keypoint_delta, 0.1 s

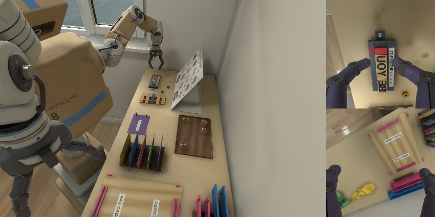R -180 335 148, 0 100 0, 61 0 79, 126, tips 0 -74 146, 0 74 147. L -31 644 1144, 0 100 0, 99 0 -14, 35, tips 0 27 147, 0 -24 147. Base. Camera 737, 2 68 73, 100 -4 0

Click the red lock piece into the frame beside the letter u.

R499501498501499501501499501 L499464498525500496476500503t500511499i500486499 B500500500
